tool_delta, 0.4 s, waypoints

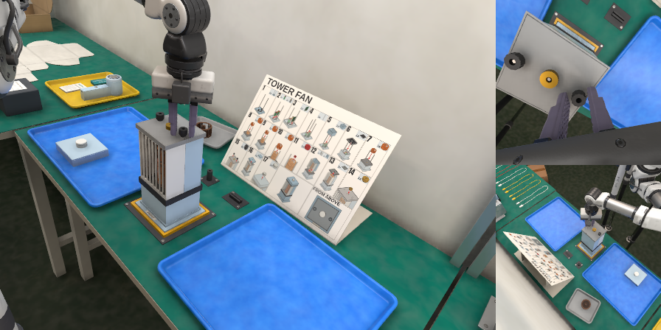R -87 354 632, 0 100 1, 100 0 2, 25. Base. Camera 607, 7 56 83, 99 -13 0

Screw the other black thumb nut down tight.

R501500500500500498475 B500500500
